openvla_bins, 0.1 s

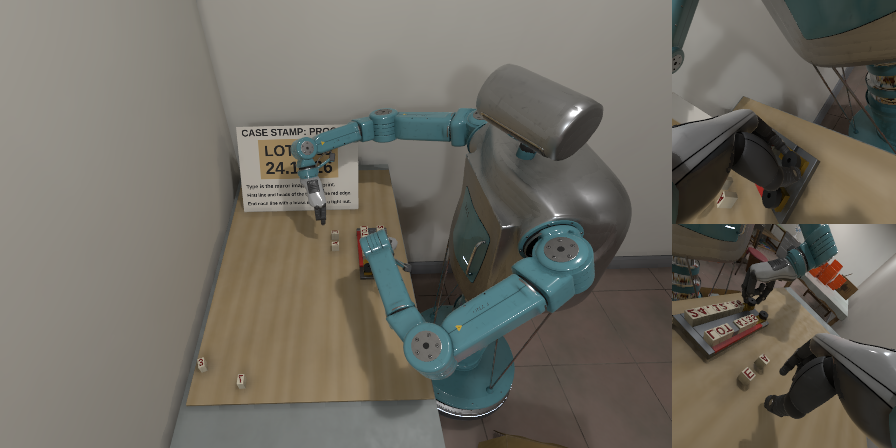R -47 -26 1166, 9 66 74, 18 72 -67, 22, tips 15 21 124, 15 73 125, 6 43 74. L 152 124 1088, 1 70 71, -34 68 -66, 12, tips 15 -28 124, 15 -65 126, 7 -45 64. Base. Camera 925, -1 -70 -72

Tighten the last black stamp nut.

128 128 128 128 128 128 59 128 128 128 128 128 128 128 128 128 128 128 128 128 158 159 0 128 128 128 128 128 128 128 128 128 128 128 128
